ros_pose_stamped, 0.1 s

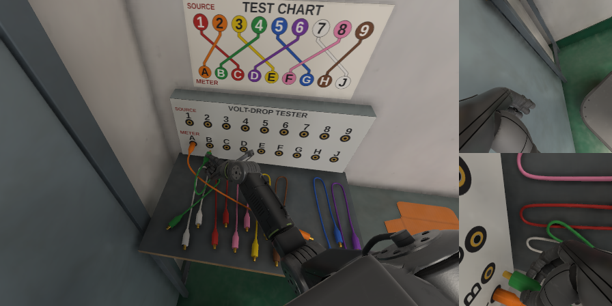R 632 -192 975, 94 34 5, 2 9 -100, 14, tips 14 26 104, 20 53 105, 6 52 105, -8 36 47, -18 36 43. L 123 223 792, -34 6 -94, -94 4 34, 81, tips 13 10 103, 18 -89 104, 3 -90 105, -11 -90 102, -24 -88 86. Base. Head -26 47. Camera 123 -35 1573, 61 -30 -73, -43 -90 0
right_pose: {position: {x: 0.6319, y: -0.1920, z: 0.9754}, orientation: {x: -0.549, y: 0.416, z: -0.394, w: 0.609}}
right_gripper: {position: 0.0144}
right_thumb: {thumb_x: 0.0139, thumb_y: 0.0256, thumb_z: 0.1045}
right_index: {index_x: 0.0202, index_y: 0.0526, index_z: 0.1047}
right_middle: {middle_x: 0.0056, middle_y: 0.0525, middle_z: 0.1049}
right_ring: {ring_x: -0.0082, ring_y: 0.0357, ring_z: 0.0470}
right_little: {little_x: -0.0184, little_y: 0.0355, little_z: 0.0426}
left_pose: {position: {x: 0.1235, y: 0.2226, z: 0.7925}, orientation: {x: 0.678, y: -0.714, z: -0.143, w: 0.103}}
left_gripper: {position: 0.0806}
left_thumb: {thumb_x: 0.0128, thumb_y: 0.0104, thumb_z: 0.1033}
left_index: {index_x: 0.0177, index_y: -0.0892, index_z: 0.1042}
left_middle: {middle_x: 0.0034, middle_y: -0.0896, middle_z: 0.1053}
left_ring: {ring_x: -0.0105, ring_y: -0.0901, ring_z: 0.1021}
left_little: {little_x: -0.0237, little_y: -0.0880, little_z: 0.0857}
base: {forward: 0.0000, left: 0.0000, turn_left: 0.000}
head: {pan: -0.449, tilt: 0.820}

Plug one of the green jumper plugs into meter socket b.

right_pose: {position: {x: 0.6357, y: -0.1933, z: 0.9756}, orientation: {x: -0.562, y: 0.386, z: -0.387, w: 0.621}}
right_gripper: {position: 0.0000}
right_thumb: {thumb_x: 0.0147, thumb_y: 0.0437, thumb_z: 0.0984}
right_index: {index_x: 0.0184, index_y: 0.0451, index_z: 0.1026}
right_middle: {middle_x: 0.0050, middle_y: 0.0436, middle_z: 0.1010}
right_ring: {ring_x: -0.0083, ring_y: 0.0354, ring_z: 0.0473}
right_little: {little_x: -0.0182, little_y: 0.0356, little_z: 0.0427}
left_pose: {position: {x: 0.1236, y: 0.2225, z: 0.7925}, orientation: {x: 0.678, y: -0.714, z: -0.143, w: 0.103}}
base: {forward: -0.0001, left: 0.0000, turn_left: 0.000}
